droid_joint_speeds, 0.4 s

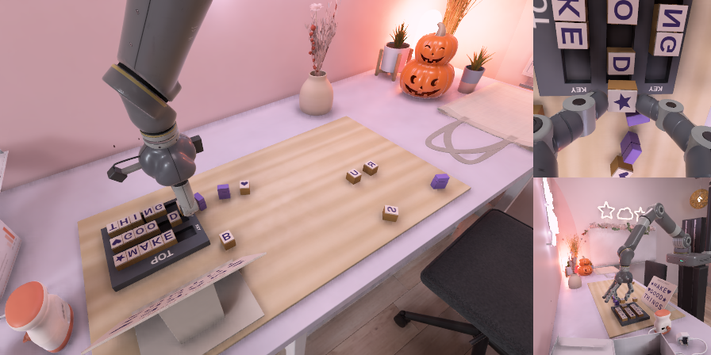R joints -6 50 7 87 -23 43 16, 703 111 77, 13 -2 -99, 98 -12 13, 24, tips 0 -25 176, 30 109 169, 0 22 178, -30 109 170. Torso joints 765. Base. Camera 244 214 510, 61 -44 -66, -62 -78 -5

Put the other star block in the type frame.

[-0.02, 0.05, -0.02, 0.01, 0.00, -0.08, 0.04, 0.94, 0.000, 0.000, 0.000, 0.000, 0.000, 0.000, 0.000, 0.000, 0.000, 0.000, 0.000, 0.000, 0.000, 0.000, 0.000, 0.000]
